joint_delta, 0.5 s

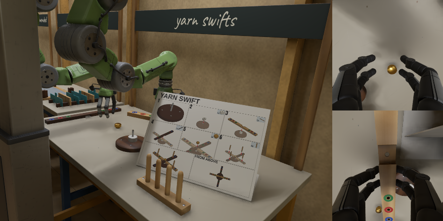R joints -8 -28 70 61 134 128 -54, 446 -149 120, 1 -1 -100, -96 -27 0, 29, tips 18 -22 146, 18 23 146, -18 23 146, -18 -22 146. L joints -4 -30 47 88 132 132 -13, 384 176 81, 0 0 -100, 86 51 0, 55, tips 19 36 146, 18 -35 147, -18 -36 147, -18 36 147. Torso joints 822. Base. Camera -395 -846 470, 75 61 -27, 64 -76 7

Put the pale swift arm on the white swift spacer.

R327342511640502494541485t500530486i500458477m500458477r500541477 L500501499499500499500501t500501500i500499500m500499500r500500500 B500500500
